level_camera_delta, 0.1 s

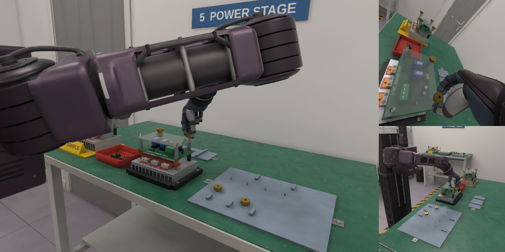R 6 196 704, 1 100 -1, -31 1 95, 25, tips 12 21 104, 20 58 105, 6 58 105, -8 34 53, -18 33 48. Base. Camera 324, 1 24 97, 100 -2 0

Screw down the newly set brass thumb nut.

R501501500500443501494t500504500i500496500m500495500r499500502l500500502 B500500500
